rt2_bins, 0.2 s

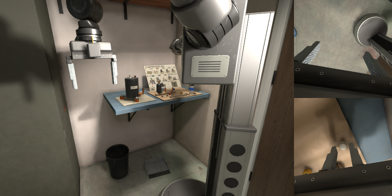R 10 -746 43, 0 0 -100, -92 -39 0, 30. L 402 300 283, 0 0 -100, -73 -69 0, 110. Base. Camera 145 687 356, 22 -93 -28, -97 -22 -3

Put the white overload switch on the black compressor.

0 128 128 121 128 128 128 185 128 128 128 128 128 128 0 128 128 128
